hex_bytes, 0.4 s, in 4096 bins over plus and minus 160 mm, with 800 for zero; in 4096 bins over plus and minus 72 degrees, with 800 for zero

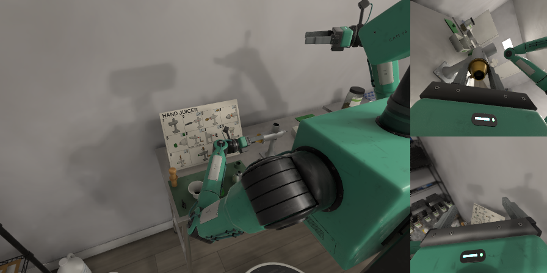R 364 179 811, -93 10 35, 36 5 93, 110. L 256 652 840, 93 0 36, 23 -77 -60, 47. Base. Camera 796, -1 60 80, 100 1 0

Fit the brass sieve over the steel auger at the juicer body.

8008007FF8008008000008088077F98008008006D8800800800
